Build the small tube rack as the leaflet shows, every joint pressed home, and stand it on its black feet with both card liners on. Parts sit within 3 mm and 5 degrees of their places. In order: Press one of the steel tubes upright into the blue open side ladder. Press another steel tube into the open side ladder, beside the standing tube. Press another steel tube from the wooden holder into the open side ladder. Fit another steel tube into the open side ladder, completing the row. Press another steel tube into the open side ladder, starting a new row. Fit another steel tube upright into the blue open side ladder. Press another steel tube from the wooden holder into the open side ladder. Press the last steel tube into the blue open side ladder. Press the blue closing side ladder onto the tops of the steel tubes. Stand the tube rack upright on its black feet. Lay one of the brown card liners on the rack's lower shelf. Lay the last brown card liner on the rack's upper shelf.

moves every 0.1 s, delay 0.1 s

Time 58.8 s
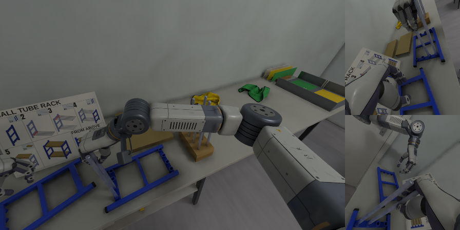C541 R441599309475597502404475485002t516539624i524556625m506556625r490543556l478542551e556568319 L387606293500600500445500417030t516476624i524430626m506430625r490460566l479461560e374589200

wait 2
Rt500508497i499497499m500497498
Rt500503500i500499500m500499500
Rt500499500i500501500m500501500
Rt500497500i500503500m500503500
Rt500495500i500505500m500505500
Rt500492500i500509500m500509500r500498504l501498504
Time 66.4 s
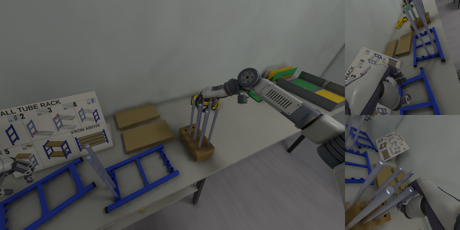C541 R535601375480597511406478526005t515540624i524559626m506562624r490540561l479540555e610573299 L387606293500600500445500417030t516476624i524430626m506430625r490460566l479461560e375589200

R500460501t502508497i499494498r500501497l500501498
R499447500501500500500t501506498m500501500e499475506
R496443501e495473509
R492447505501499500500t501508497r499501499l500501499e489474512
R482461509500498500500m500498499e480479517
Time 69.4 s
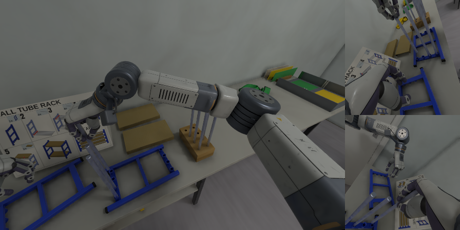C541 R437582317478598502403479485003t515542624i524557625m506563625r490542556l478542551e551558319 L387606293500600500445500417030t516476624i524430626m506430625r490460566l479461560e375589200

R501524500
R500512500
hold
hold
hold
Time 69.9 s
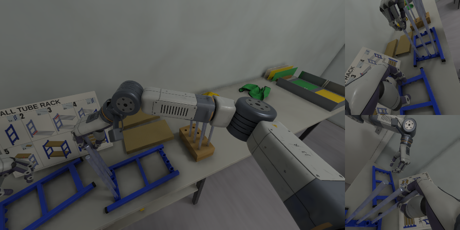C541 R437592317477597502404478484003t515542624i524557625m506563625r490542556l478542551e552563319 L387606293500600500445500416030t516476624i524430626m506430625r490460566l479461560e375589200

R505500493
R508501487
R507501489
R504500495
hold
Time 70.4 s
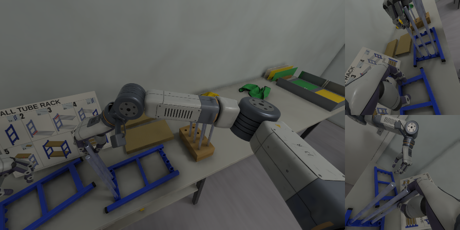C541 R439592314477597502404478484003t515542624i524557625m506563625r490542556l478542551e554563319 L387605293500600500445500417030t516476624i524430626m506430625r490460566l479461560e375589200

hold
hold
R499502500
R499505500
R499507500
R500507501499500500500
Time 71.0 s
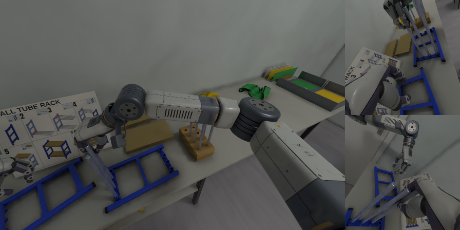C541 R439593314477597502404478484003t515542624i524557625m506563625r490542556l478542551e554564319 L387605293500600500445500417030t516476624i524430626m506430625r490460566l479461560e375589200

R499507503498500499500
R498507506497500498500
R495509508496500498500
R495512510496500498500t500503499
R496517507497500498500
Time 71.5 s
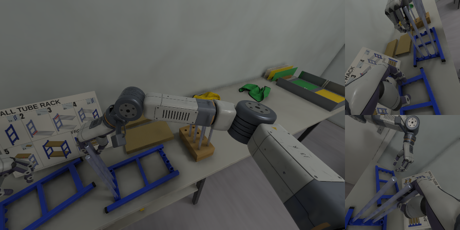C541 R438596315479598499403479485003t515542624i524557625m506564625r490542556l478542551e552566318 L387605293500600500445500417030t516476624i524430626m506430625r490460566l479461560e375589200

R499521503
R501526500t500505498m500497499
R501530501t501508497i499497499
R500531501t501509497m500497499
hold
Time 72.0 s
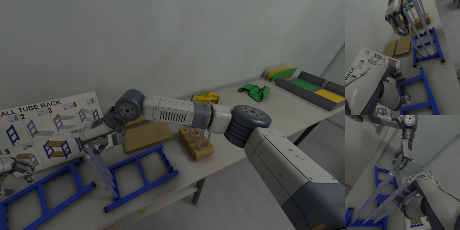C541 R437599318478597496404478486002t516542623i523556625m506563624r490542556l478542551e550569319 L387605293500600500445500417030t516476624i524430626m506430625r490460566l479461560e374589201

hold
Rt500504499i500499500m500499500
Rt500499500i500499500m500499500
Rt500498500i500502500m500502500
Rt500496500i500505500m500504500
Rt500490500i500508500m500507500r500499502l500499501
Rt499489500i500509500m500508500r501497503l500500503
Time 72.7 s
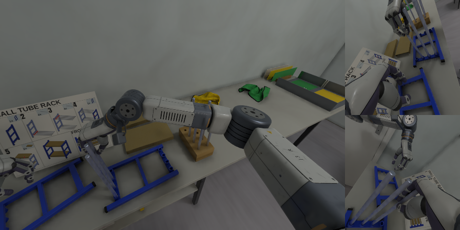C541 R436599318477597496404477486007t516539624i523558625m506565624r490542556l478542551e550570319 L387605293500600500445500417030t516476624i524430626m506430625r490460566l479461560e374589201

Ri500508501m500507501r500499506l500499504
Rm500505501r500499504
R501521501i500503501l501498505e498500500
R501504501r500500502l501498503
R500484501i501500500m501500500r500500502l501499503
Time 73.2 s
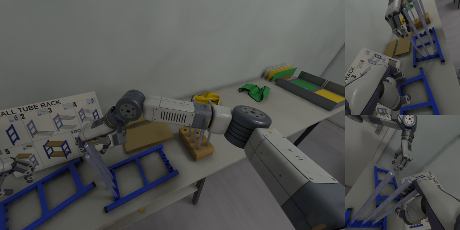C541 R436599318477597497404477486027t515528624i524568625m506574625r490540562l478541555e550569319 L387605293500600500445500417030t516476624i524430626m506430625r490460566l479461560e374589201

R499460500t500500501i500499500r500500502
R500441499500500500500i500498500m500497501r500500502
R501435499i500497500m500494500r500500502l500500501e496455503
R508443504500501500500m500492500e504453501
R519453512500503500500e518460500
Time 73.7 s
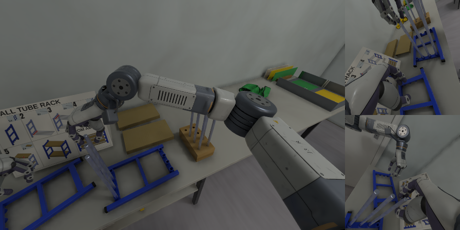C541 R438580317480598496403480486026t515528625i524567626m507572626r490540565l479539559e549557319 L387605293500600500445500417030t516476624i524430626m506430625r490460566l479461560e375589200

R534472521500505500500e531482500
R546487528501506500500
R553499531501507500500
R555503532501507500500
R554503532501508500500
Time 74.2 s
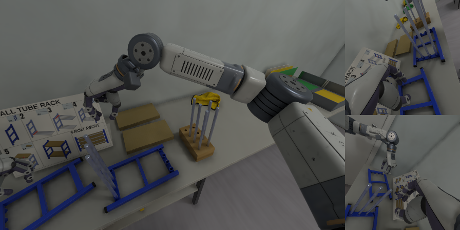C541 R454567327480598499402480493023t515528625i524566626m507566626r490540566l479539560e564547319 L387605293500600500445500417030t516476624i524430626m506430625r490460566l479461560e375589200

R552503532501507500500
R553504532501508500500
R553503532501507500500
R553502532502508500500
R553503532501507500500
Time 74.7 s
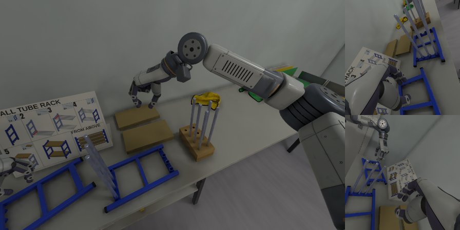C541 R480568343479598503402479506023t515528625i524565626m507566626r490540566l479539560e586553315 L387605293500600500445500417030t516476624i524430626m506430625r490460566l479461560e375589200

R553503532501507500500
R553503532501507500500
R552503531501508500500e525503486
R553503532501508500500e523501486
R549503529501507500500e519500488 Le500501500
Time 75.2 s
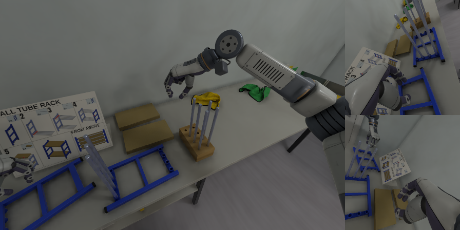C541 R506569359480598508404479518023t515528625i524565626m507566626r490540566l479539560e600556308 L387606293500600500445500417030t516476624i524430626m506430625r490460566l479461560e375589200

R542502525501506500500
R528502517501504500500
R513499508
R503500502
hold
